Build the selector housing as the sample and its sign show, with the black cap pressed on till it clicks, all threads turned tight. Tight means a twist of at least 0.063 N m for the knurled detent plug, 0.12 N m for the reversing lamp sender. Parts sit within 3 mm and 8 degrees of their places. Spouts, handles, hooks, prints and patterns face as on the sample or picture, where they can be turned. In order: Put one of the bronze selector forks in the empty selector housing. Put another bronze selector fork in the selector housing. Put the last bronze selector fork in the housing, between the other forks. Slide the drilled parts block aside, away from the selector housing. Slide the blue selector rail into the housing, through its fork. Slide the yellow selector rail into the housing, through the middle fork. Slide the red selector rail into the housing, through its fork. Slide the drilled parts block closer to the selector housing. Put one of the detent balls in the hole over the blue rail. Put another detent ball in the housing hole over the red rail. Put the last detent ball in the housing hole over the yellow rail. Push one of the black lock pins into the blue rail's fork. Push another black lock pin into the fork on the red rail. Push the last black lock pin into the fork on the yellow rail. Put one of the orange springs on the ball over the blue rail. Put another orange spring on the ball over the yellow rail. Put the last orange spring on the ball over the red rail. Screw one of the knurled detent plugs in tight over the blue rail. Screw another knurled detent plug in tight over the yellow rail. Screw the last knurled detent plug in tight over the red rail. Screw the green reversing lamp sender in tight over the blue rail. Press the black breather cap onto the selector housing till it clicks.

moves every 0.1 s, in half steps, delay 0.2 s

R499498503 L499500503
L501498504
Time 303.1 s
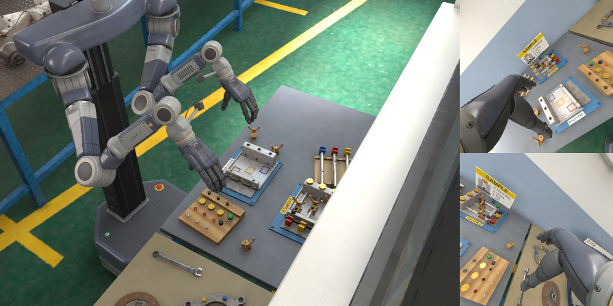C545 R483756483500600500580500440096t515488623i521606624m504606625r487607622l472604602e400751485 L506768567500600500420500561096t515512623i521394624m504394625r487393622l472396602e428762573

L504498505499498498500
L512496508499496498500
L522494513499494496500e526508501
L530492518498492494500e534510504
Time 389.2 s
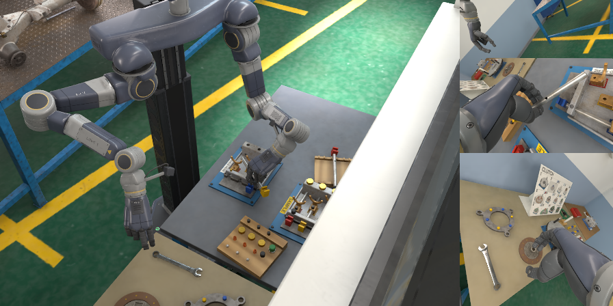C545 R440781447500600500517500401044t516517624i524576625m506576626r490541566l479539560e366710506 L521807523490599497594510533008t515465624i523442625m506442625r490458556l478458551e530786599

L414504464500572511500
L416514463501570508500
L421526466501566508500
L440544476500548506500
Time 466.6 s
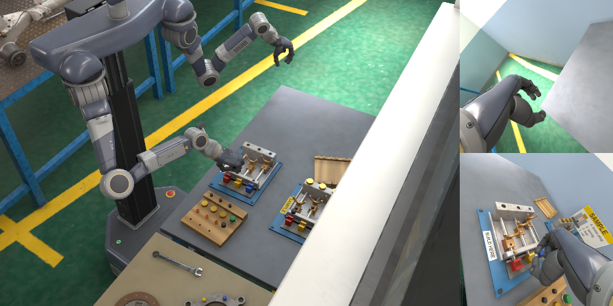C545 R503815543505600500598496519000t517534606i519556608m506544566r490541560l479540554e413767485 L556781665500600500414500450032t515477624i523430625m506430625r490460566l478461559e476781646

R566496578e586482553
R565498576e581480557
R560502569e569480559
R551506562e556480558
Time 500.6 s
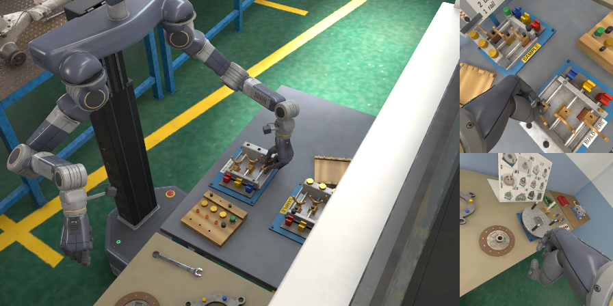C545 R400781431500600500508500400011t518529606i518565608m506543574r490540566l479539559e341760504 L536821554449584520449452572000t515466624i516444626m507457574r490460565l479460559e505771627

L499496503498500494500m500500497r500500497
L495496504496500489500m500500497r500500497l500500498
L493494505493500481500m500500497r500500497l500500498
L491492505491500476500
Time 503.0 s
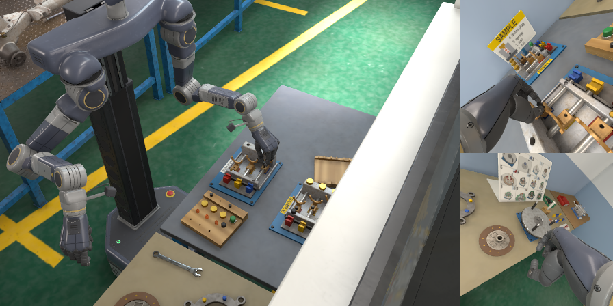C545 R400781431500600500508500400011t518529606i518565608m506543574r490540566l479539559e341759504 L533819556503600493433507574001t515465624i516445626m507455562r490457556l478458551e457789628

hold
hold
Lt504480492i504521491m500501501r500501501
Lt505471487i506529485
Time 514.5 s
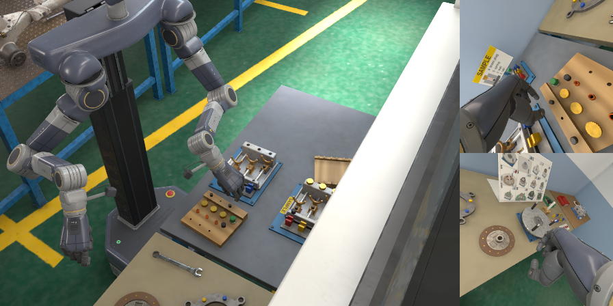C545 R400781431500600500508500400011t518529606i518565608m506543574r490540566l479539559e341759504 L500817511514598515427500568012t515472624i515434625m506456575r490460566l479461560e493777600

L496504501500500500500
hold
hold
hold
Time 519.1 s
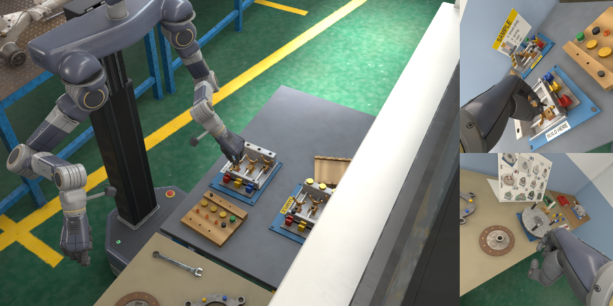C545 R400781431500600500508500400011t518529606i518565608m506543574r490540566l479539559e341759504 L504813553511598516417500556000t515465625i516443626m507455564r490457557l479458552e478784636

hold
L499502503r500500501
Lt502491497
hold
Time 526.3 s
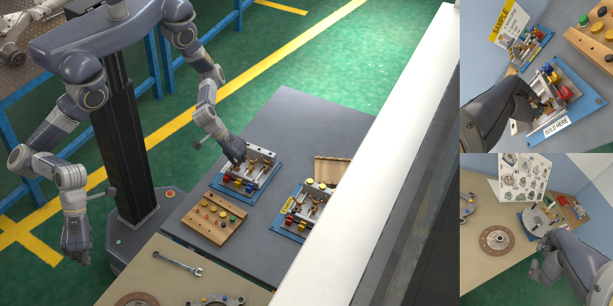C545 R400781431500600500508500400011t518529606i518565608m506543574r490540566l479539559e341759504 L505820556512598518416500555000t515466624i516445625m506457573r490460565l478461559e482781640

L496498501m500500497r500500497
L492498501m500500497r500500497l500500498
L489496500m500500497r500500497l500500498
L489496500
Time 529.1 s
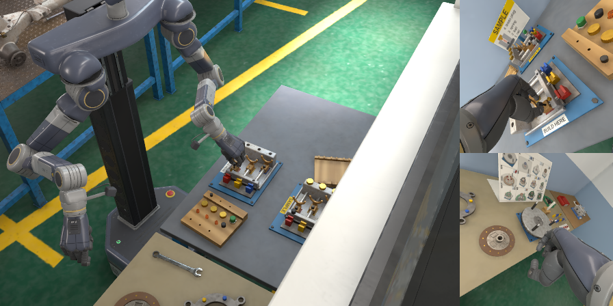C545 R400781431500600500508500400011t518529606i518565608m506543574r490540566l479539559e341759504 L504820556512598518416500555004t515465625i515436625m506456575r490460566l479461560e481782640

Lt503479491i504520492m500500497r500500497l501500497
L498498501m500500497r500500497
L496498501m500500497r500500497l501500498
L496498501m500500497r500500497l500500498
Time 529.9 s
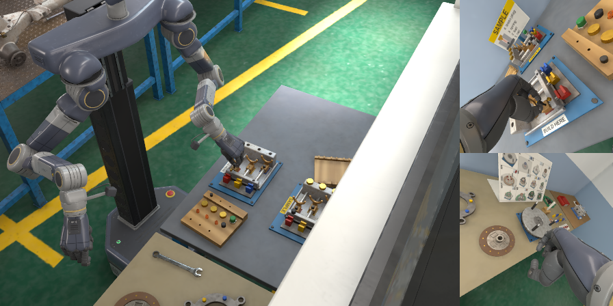C545 R400781431500600500508500400011t518529606i518565608m506543574r490540566l479539559e341759504 L504820556512598518416500555000t515461623i519441625m506456567r490460559l479461554e481782640

L499510503t504482493m500500497l500499498
L499514503
L499516503i500520492m500499498r500499499l500499499
hold
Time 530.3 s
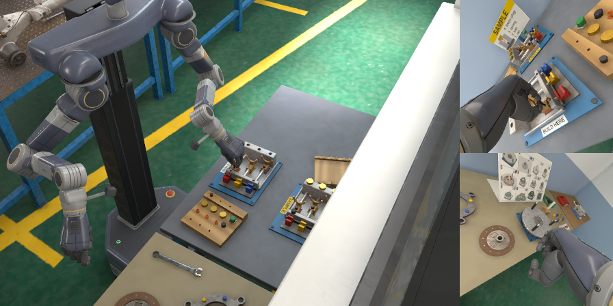C545 R400781431500600500508500400011t518529606i518565608m506543574r490540566l479539559e341759504 L504820556512598517416501555000t515461623i519441625m507456564r490459557l479459552e481781640

L500514504
Lt508482493i504520492r499498499l500499499
hold
hold
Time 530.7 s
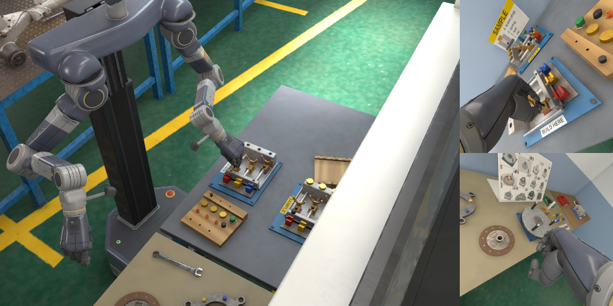C545 R400781431500600500508500400011t518529606i518565608m506543574r490540566l479539559e342759504 L504821555512598517417501555000t513461623i516441625m507455562r490458556l478459551e481781640

L500502504t502491497i499511496
L500494504t498500500i498501500r500501500l500501501
L499494503t498502500i499499500
Lt499503500i499498500
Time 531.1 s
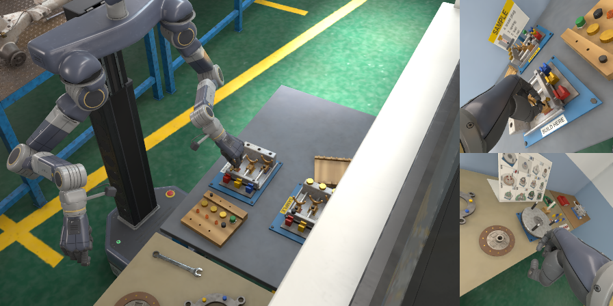C545 R400781431500600500508500400011t518529606i518565608m506543574r490540566l479539559e341759504 L504820556512598517417500555000t515461623i518440625m507455562r490457556l478458551e481782640

L503496501t500503499i499497499
L506498498t501507500i499495499m500501503r500501502l501500501
Lt502499501i499499500m500501512r500502510l501502508
Lt502499502i499497501
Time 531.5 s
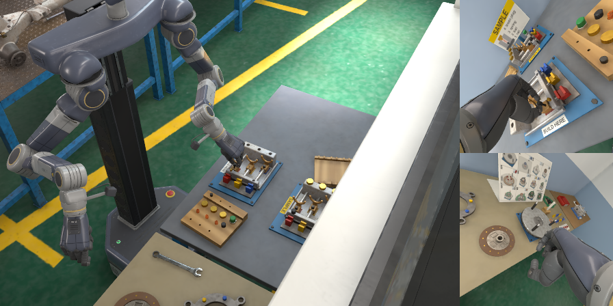C545 R400781431500600500508500400011t518529606i518565608m506543574r490540566l479539559e341759504 L504820555512598518416500555005t513466623i516436625m507456563r490458556l478459552e481782639

L501500502t501498501i499497500
Lt501498499i500503499
Lt501489496i501513497m500500498r500499498l501500499
Lt502481493i503520494m500500497r500500497l501500497
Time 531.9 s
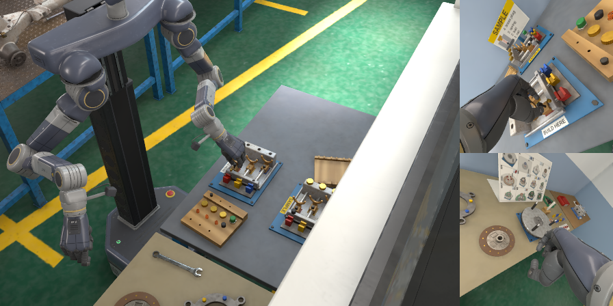C545 R400781431500600500508500400011t518529606i518565608m506543574r490540566l479539559e341759504 L504820555512598518416500555006t515466625i515433625m507456574r490460566l478461559e481782639

Lt502481492i503518493m500500497r500500497
Lt503481493i503516494m500500497r500500497l501500497
Lt502482493m500500497r500500497
L497498503m500500497l500499498
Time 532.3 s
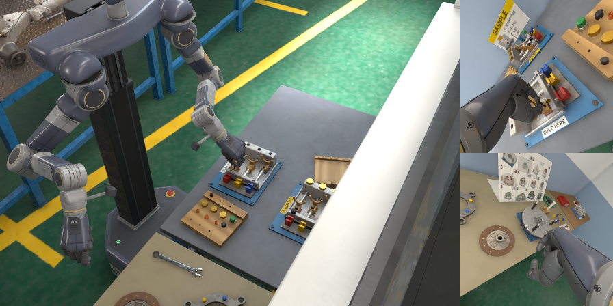C545 R400781431500600500508500400011t518529606i518565608m506543574r490540566l479539559e341759504 L504820555512598518416500555000t515462623i516441624m507456571r490460563l479461557e481782639

L496498506m500500497r500499497l500500498
L496498506t503481492i502517493m500500497l500500498
hold
L497500503t502488496i501511496m500500497r500499498l500499498
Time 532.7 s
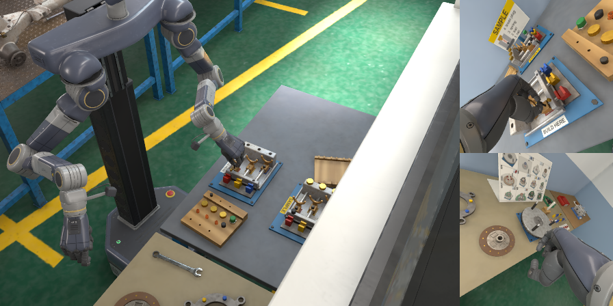C545 R400781431500600500508500400011t518529606i518565608m506543574r490540566l479539559e341759504 L504820556512598518416500555000t515461623i517441624m507456567r490459559l479460553e481782639

L497502503t501494498i500506498m500500497r500499498
L499506503m500499498
L499512503t501492498i500508498m500499499r500499499l500499499
L499514503t502490497i501510497
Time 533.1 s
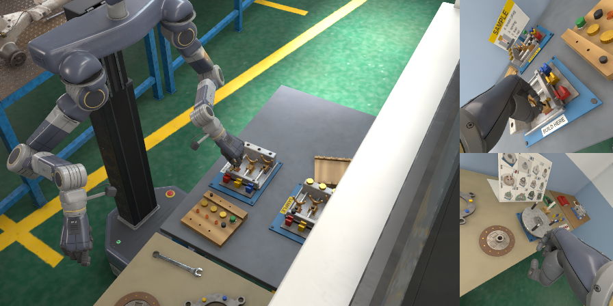C545 R400781431500600500508500400011t518529606i518565608m506543574r490540566l479539559e341759504 L504820556512598517416500555000t515462623i517440624m507456563r490458557l478459552e481781640

L501514502t502488496i501512496
Lt503486495i502514495r499499499
Lt503484494i502516494
Lt504482493i503518493
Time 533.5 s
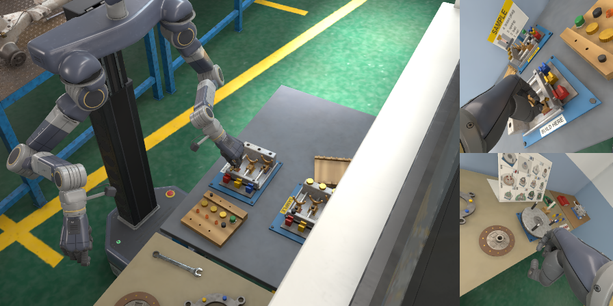C545 R400781431500600500508500400011t518529606i518565608m506543574r490540566l479539559e341759504 L503821555512598517416500555000t515461623i516441624m507455563r490458556l478459551e481781640

hold
L501504504t502491497i502509497
L501496504t499500500i500499500
L501494504t500502500i500498500
Lt500503500i500498500
L501496502t500503500i500497500
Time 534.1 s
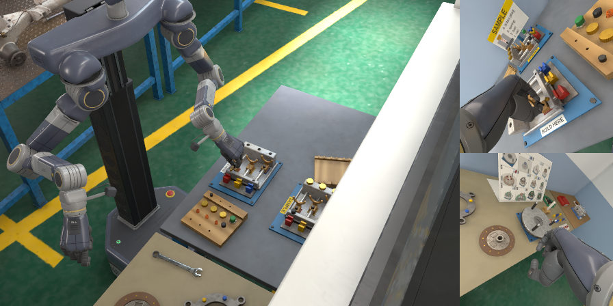C545 R400781431500600500508500400011t518529606i518565608m506543574r490540566l479539559e341759504 L504821556512598518416500555000t515462623i516439625m507455563r489457556l478458551e481782640

L503494501t500503500
L504496499t500498501i499501501m499501511r501503510l501503509
Lt500498501i499501501
Lt501500501i500503501
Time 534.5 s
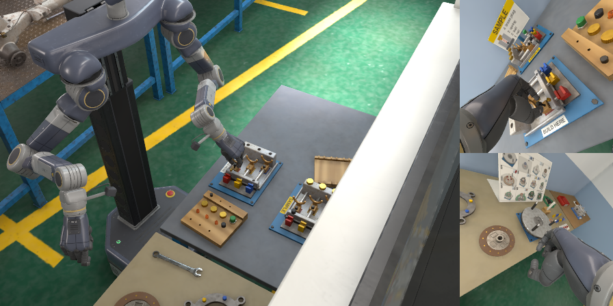C545 R400781431500600500508500400011t518529606i518565608m506543574r490540566l479539559e341759504 L504820555512598518416500555005t515466623i516436625m507455563r490457556l478459551e481782639

Lt501502500i501505500
Li501506500m500500501
Li500506500
Li500506500
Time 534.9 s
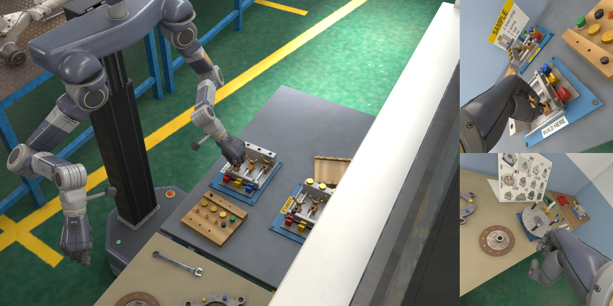C545 R400781431500600500508500400011t518529606i518565608m506543574r490540566l479539559e341759504 L504820555512598518416500555003t515466625i516440626m506456574r490460565l479462560e481782639

Lt500495499i501506498
Lt501488497i502512495m500500497r500499498l500499498
Li502509496r500500497l501500497
L499498503t501488496i502510496m500500497l501500497
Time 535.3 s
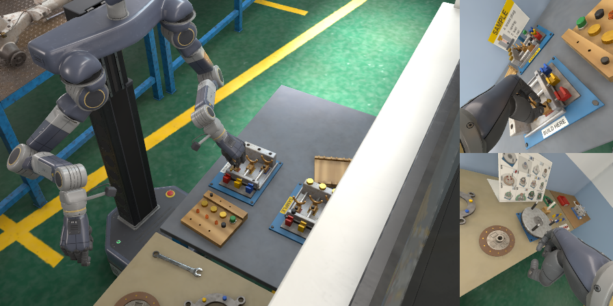C545 R400781431500600500508500400011t518529606i518565608m506543574r490540566l479539559e341759504 L504820555512598518416500555001t515466624i516445626m506456573r490460565l479461559e481782639

L497498503i502511496m500500497r499500497l501499497
L495498504t501488497m500500497r499500497l501500497
L496496506t501488497i502512496m500500497r500500497l500500498
Lt501488496i502513495m500500497r500499497l500500498
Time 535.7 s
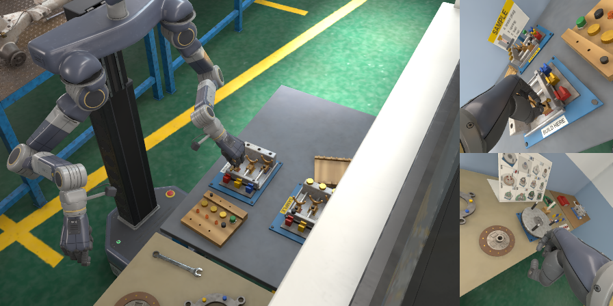C545 R400781431500600500508500400011t518529606i518565608m506543574r490540566l479539559e341759504 L504820555512598518416500555000t515465624i517444626m506456570r490460562l479461556e481782639

L499498503t501487496m500500497r500499497l500500498
L499502503i502514495m500500497l500499498
L499506503t501487495i502514494m500500497r500499498
L499510503t501486495i501515494l500499499
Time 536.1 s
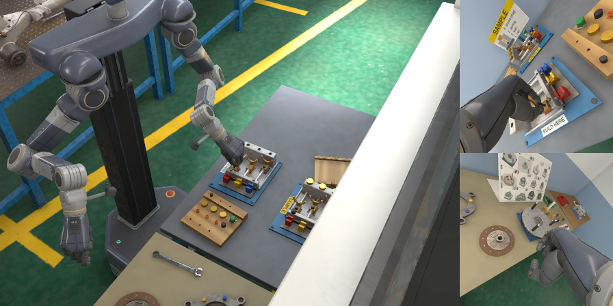C545 R400781431500600500508500400011t518529606i518565608m506543574r490540566l479539559e341759504 L504820556512598518416500555000t516464624i517444626m506456565r490459558l479460553e481781640

L499514503t502484494i502517493m500499498r500499499l500499499
L499514503t502482493i503519492r499499499l500499499
Lt504480492i504520491l500499499
Lt504479492i503522490r500499499
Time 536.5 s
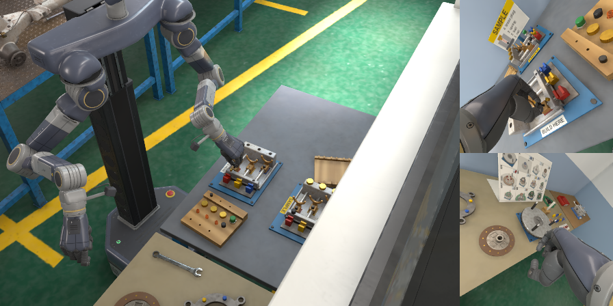C545 R400781431500600500508500400011t518529606i518565608m506543574r490540566l479539559e341759504 L504821556512598517416501555000t514464624i517444625m506455563r490458556l478459551e482781640

hold
hold
L500500504t503489497i502511496
L500494504t500500499i499500500
L500494504t500501500i500499500
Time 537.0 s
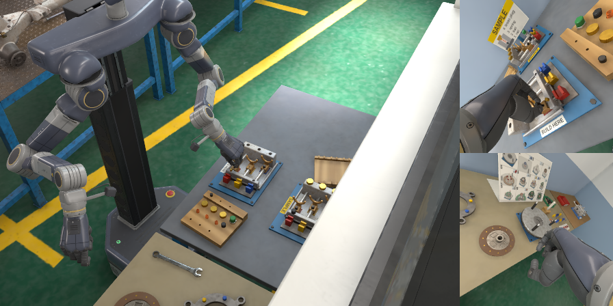C545 R400781431500600500508500400011t518529606i518565608m506543574r490540566l479539559e341759504 L504821555512598517416501555000t514464624i516444625m506455563r490457555l478458551e481781640

Lt500502500i500498500
L501498504t500503500i500497500
L503498503t500507500i499492499m500500502r500501502l500501501
Lt501496501i500501500m500501512r500503511l501503509
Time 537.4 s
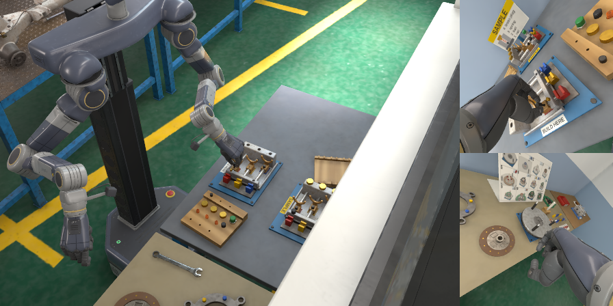C545 R400781431500600500508500400011t518529606i518565608m506543574r490540566l479539559e341759504 L504820556512598518416500555004t514467624i516441626m506455563r490457555l478458551e482781639

Lt501496501i499500500
L499500503t501494500i500499500
Lt501495499i501504499m500500502
Lt501487496i502513496m500500498r500499498l500499499
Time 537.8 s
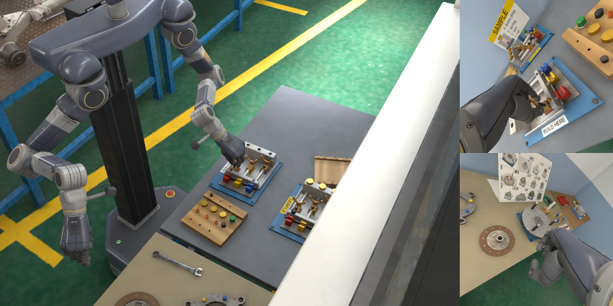C545 R400781431500600500508500400011t518529606i518565608m506543574r490540566l479539559e341759504 L504820556512598518416500555004t515467625i515440626m506456573r490460565l479461559e482781640

Lt502480492i503521492m500500497r500500497l501500497
Lt503478490i504521491m500500497r500500497l501500497
Lt503478491m500500497r500500497l501499497
Lm500500497r500500497l501500497
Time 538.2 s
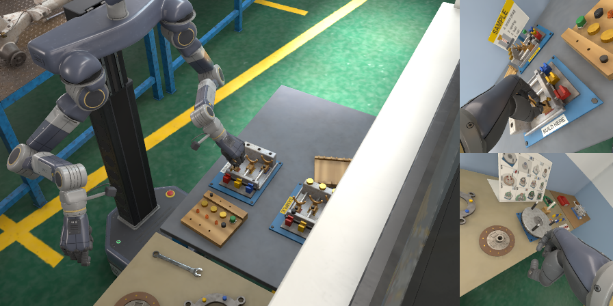C545 R400781431500600500508500400011t518529606i518565608m506543574r490540566l479539559e341759504 L504820556512598518416500555000t515463624i516443625m506456572r490460564l479461557e482781640

L498496501m500500497r500500497l500500498
L496498501m500500497r500500497l500500498
hold
L499502503m500500497r500499497l500499498
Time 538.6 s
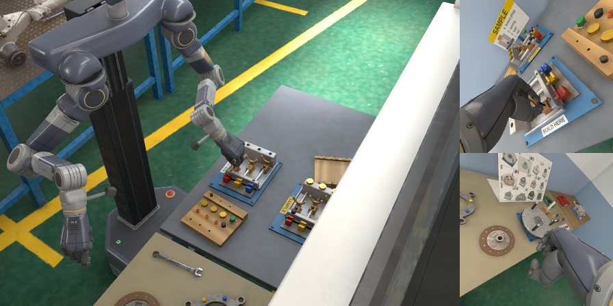C545 R400781431500600500508500400011t518529606i518565608m506543574r490540566l479539559e341759504 L504820556512598518416500555000t515463624i516443625m506456568r490460560l479461554e482781639

L499506503
L499508503m500500497
L499512503r499499499l500499499
L499514503
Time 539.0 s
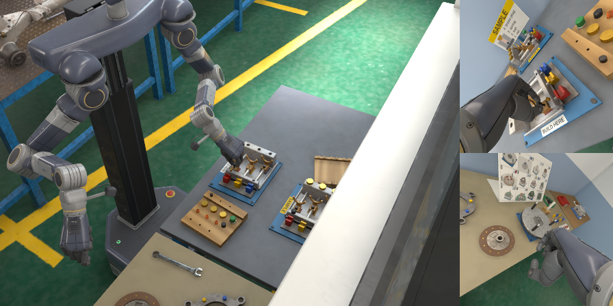C545 R400781431500600500508500400011t518529606i518565608m506543574r490540566l479539559e341759504 L504820556512598517416500555000t515463624i516443625m506456565r490459557l479460552e482781640

Lm500499499r500499499l500499499
hold
hold
L501502504t502489497i501510497
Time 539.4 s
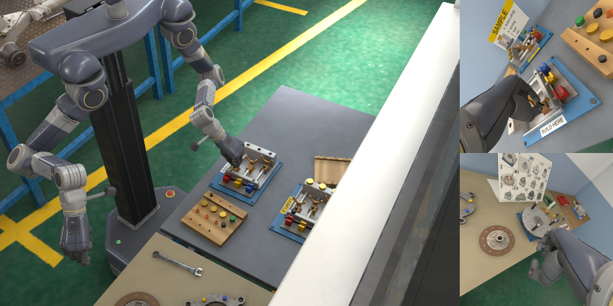C545 R400781431500600500508500400011t518529606i518565608m506543574r490540566l479539559e342759504 L503821556512598517416501555000t514463624i516443625m507455563r490458556l478459551e482781640

L500496504t501500500i500501500m500501500
L500496504t500501500i500499500
L501496504t500503500i500498500
L501494504494500502500t500503499i500497499
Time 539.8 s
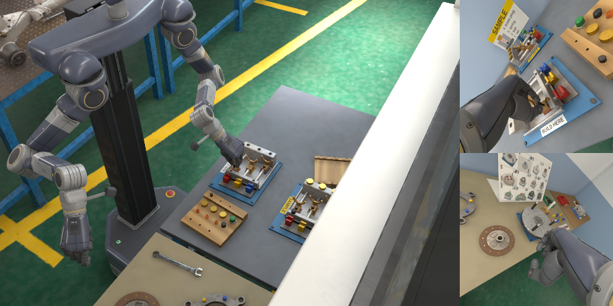C545 R400781431500600500508500400011t518529606i518565608m506543574r490540566l479539559e341759504 L503821556512598518417500555001t514464624i516442625m507455563r490458556l478458551e482781640

L500490504489500506500t500503500i500497500
L500486504483500511500t500503500m500500502r500501502l500501501e502488529
L501484504480500514500t501503500m500501505r500503503l500501503
L502486506482500513500t501502500i499498500m500500504r500501505l500501503
